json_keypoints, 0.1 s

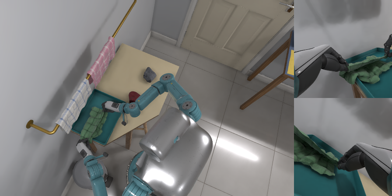R 519 -55 864, 41 22 -89, 89 14 44, 0, tips 14 41 125, 22 50 125, 5 52 125. L 477 164 893, 38 -53 -76, -92 -12 -38, 0, tips 12 -41 126, 22 -48 125, 4 -49 126. Base. Camera 122 270 2213, 16 -38 -91, -82 -57 10
{"right": {"points": [469.8, -81.1, 970.0, 510.1, -56.6, 859.2, 527.8, -53.9, 868.0], "thumb": [13.6, 40.5, 125.1], "index": [21.7, 49.8, 125.4], "middle": [4.6, 51.6, 125.2]}, "left": {"points": [430.9, 227.1, 983.7, 467.7, 162.8, 888.7, 486.0, 165.2, 896.3], "thumb": [12.2, -41.2, 125.7], "index": [22.2, -48.2, 125.0], "middle": [4.4, -49.2, 126.5]}, "base": [0.0, 0.0, 0.000]}

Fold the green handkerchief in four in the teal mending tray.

{"right": {"points": [466.4, -80.9, 963.6, 505.0, -57.5, 851.9, 522.8, -54.7, 860.5], "thumb": [15.7, 54.1, 120.8], "index": [20.3, 41.2, 122.9], "middle": [4.7, 47.4, 123.1]}, "left": {"points": [426.4, 225.1, 976.7, 463.1, 160.8, 881.7, 481.5, 163.1, 889.4], "thumb": [16.7, -58.3, 120.2], "index": [20.1, -41.1, 121.5], "middle": [4.8, -42.5, 123.1]}, "base": [0.0, 0.1, 0.000]}
